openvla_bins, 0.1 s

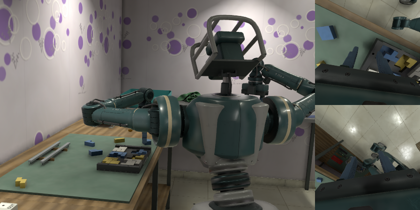R 440 24 1608, -3 99 16, 77 13 -63, 57. L -61 159 1630, -3 99 16, 5 16 -99, 49. Base. Camera 499, 3 -99 -17

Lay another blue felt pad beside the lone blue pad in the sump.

128 128 128 128 128 128 133 130 126 149 130 114 126 114 128 128 128
